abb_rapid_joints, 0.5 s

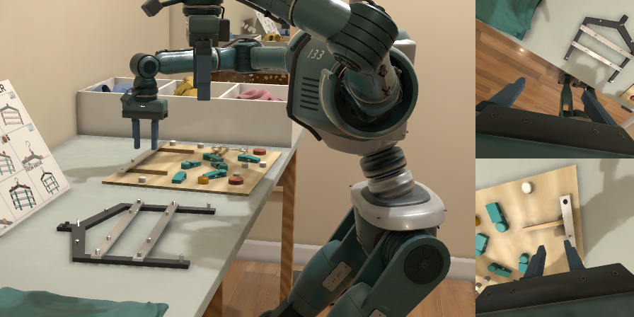R joints 78 66 -80 91 85 -89 -47, 472 -394 76, 0 1 -100, 95 -32 -1, 36. L joints 145 63 -115 104 -61 109 -140, 371 330 346, 0 0 -100, 0 -100 0, 110. Torso joints 347. Base. Camera 451 1630 556, -11 -96 -25, -99 11 2
T_ROB_R: MoveAbsJ [77.6,65.7,-80.2,91.0,85.3,-88.6,-46.6], vmax, fine, tool0;
T_ROB_R: g_MoveTo 36.3;
T_ROB_L: MoveAbsJ [145.5,63.1,-114.7,103.6,-60.6,109.3,-139.9], vmax, fine, tool0;
T_ROB_L: g_MoveTo 110.0;
Set_torso [346.6];
Set_base [0.0,0.0,0.0];

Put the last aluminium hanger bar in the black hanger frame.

T_ROB_R: MoveAbsJ [77.6,68.3,-79.5,77.5,86.0,-88.0,-61.8], vmax, fine, tool0;
